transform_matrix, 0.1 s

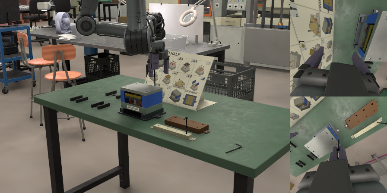R 201 -5 254, 0 0 -100, 7 -100 0, 9. L 300 200 170, 0 0 -100, -94 -34 0, 94. Base. Camera -389 -1604 622, 31 91 -29, 94 -33 -2
right matrix: 0.997 0.073 0.003 0.201 0.073 -0.997 -0.001 -0.005 0.002 0.001 -1.000 0.254; gripper: 0.009
left matrix: 0.340 -0.940 0.003 0.300 -0.940 -0.340 0.003 0.200 -0.002 -0.004 -1.000 0.170; gripper: 0.094
base: 0.000 0.000 0.000

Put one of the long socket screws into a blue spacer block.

right matrix: 0.999 -0.041 0.002 0.200 -0.041 -0.999 -0.001 0.022 0.002 0.001 -1.000 0.266; gripper: 0.000
left matrix: 0.340 -0.940 0.003 0.301 -0.940 -0.340 0.002 0.200 -0.001 -0.003 -1.000 0.170
